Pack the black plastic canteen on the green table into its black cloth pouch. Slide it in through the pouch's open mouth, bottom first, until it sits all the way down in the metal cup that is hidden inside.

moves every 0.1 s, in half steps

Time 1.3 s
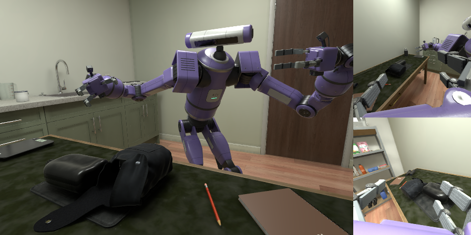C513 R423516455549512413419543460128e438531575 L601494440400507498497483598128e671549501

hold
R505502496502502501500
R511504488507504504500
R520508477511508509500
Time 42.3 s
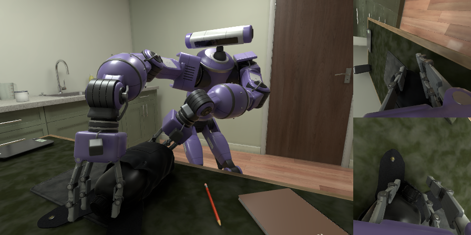C513 R455571346490597476400491503066e474493442 L477569417433571521574565516035e583526458

R500500500500500500462
hold
hold
hold
hold
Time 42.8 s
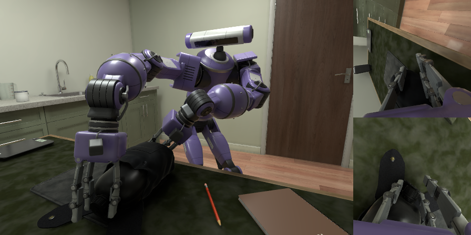C513 R455571346490597476400491502044e473493442 L477569417433571521574565516035e583526458

hold
hold
hold
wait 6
R500498500
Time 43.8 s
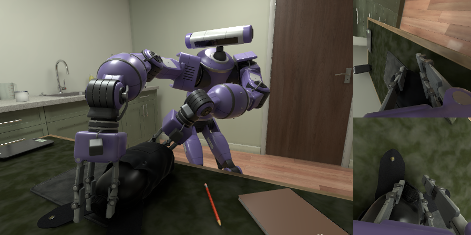C513 R455571346490597476400491502043e473493442 L477569417433571521574565516035e583526458

R500492500496500502500e481488510
R500484500493500505500
R502474501487498506500
R503468502483498506500
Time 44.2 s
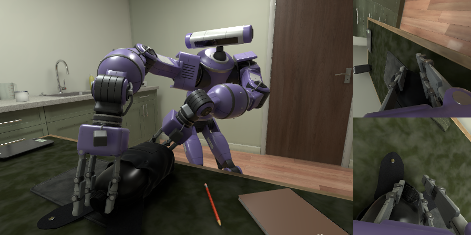C513 R455567346486594468401486503043e468487446 L477569417433571521574565516034e583526458

R504468505483498506500
R506472506485498505500
R505480507491498504500
R506488510495500501500
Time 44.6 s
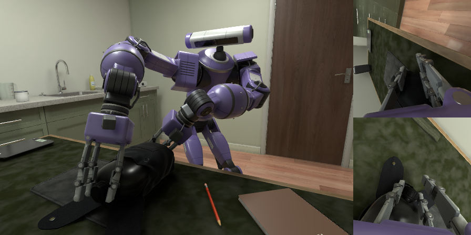C513 R456562347483589458402483503043e460479452 L477569417433571521574565516034e583526458

R506494513497500501500
R507496516
R507496516500500500500
R505498515
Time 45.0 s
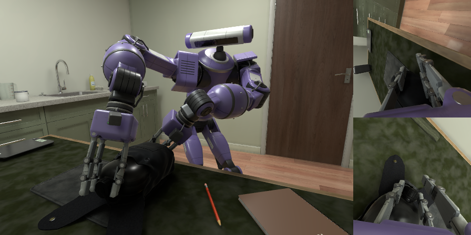C513 R458561350482588457402482504043e456477455 L477569417433571521574565516034e583526458

R504498509
hold
hold
hold
R504500509
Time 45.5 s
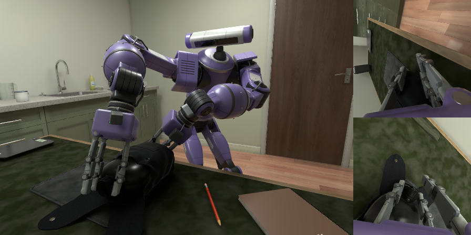C513 R458561351483588457402482504043e456477456 L477569417433571521574565516034e583526458

R506500517
R509500521
R508500523
R509500521
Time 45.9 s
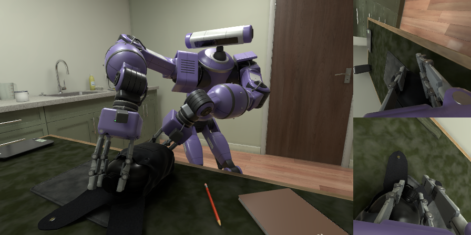C513 R460561356482588457402482504043e452476458 L477569417433571521574565516034e583526458

R507502520
R507502516
R505500512
R505500512
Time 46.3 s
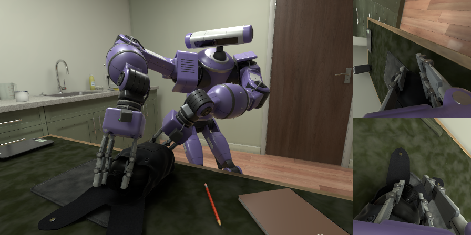C513 R461561359482588457402482504043e450476460 L477569417433571521574565516034e583526458

R505500512
R505500512
R504500509
R501500505
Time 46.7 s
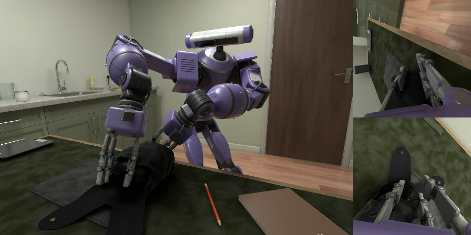C513 R462561361483588457402482503043e449476462 L477569417433571521574565515034e583526458

hold
R501500503
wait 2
R501500505
R502500508
R504500509
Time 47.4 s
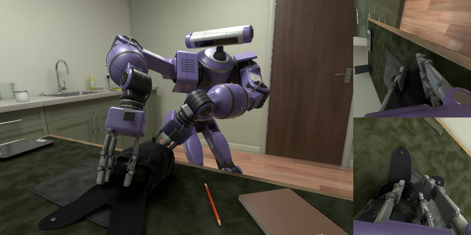C513 R462561361483588456402482503043e448476462 L477569417433571521574565515034e583526458

R504502509
R505502512
R505502512
R503504511503500499500
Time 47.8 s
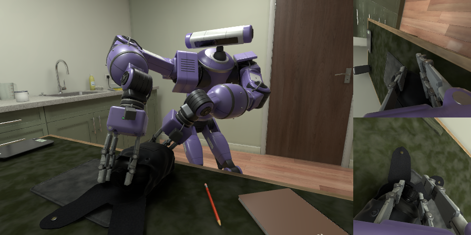C513 R462561362482588456402482503043e447476463 L477569418433571522575565516035e584526458

R504504509
hold
hold
R505504512 L500498488
R506504513 L499498486
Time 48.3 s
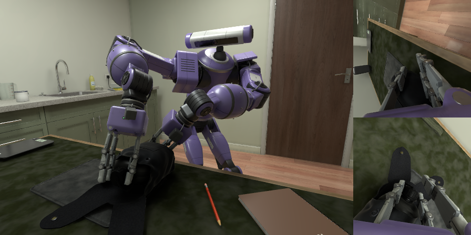C513 R462561362482588455402482503043e447476463 L477569418433571522575565516035e584526458

R507506516 L498498483
R508508518 L498498480
hold
hold
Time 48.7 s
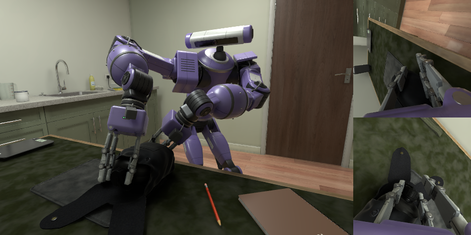C513 R462561362482587454402482503043e447476464 L477569418433571521574565516035e583526458

hold
R505510515508502498500 L501498482
R504512509 L502498485
R503510506508502498500 L501498487
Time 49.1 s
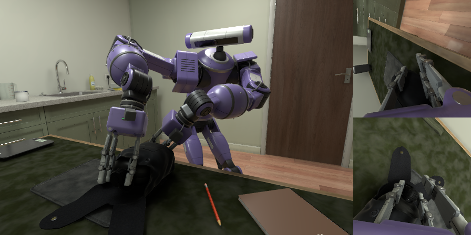C513 R462562361483588456402482503043e448476463 L477569418433571521574565516034e584526458

R501510503508500498500 L501498489
R500510500508500498500 L501500494
R499508497505502499525
L500500496
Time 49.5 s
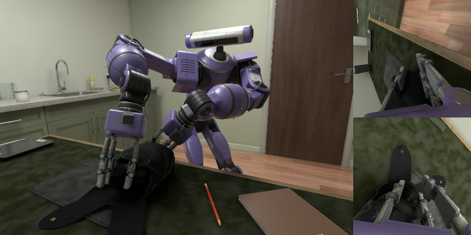C513 R462563361483590459402483503043e450476461 L477569417433571521574565516034e583526458

R500502500
hold
hold
hold
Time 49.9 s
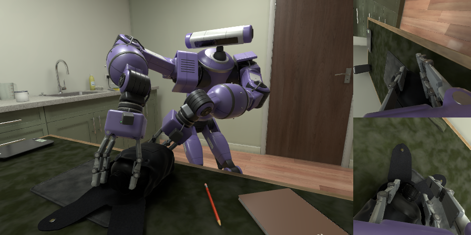C513 R462563361483590460401483503068e450476460 L477569417433571521574565516034e583526458

hold
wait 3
R500498500
R501484503
R502468508500500500540 L502498501
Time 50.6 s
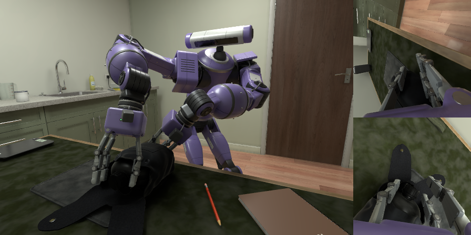C513 R462561361483590460401483503068e450475461 L477569417433571521574565516034e583526458

R504454509500498500540 L509494512
R506444510500500500540 L519486520500500500540
R507428516500500500540 L528476523500500500540
R508412518500500500540 L535466523500500500540
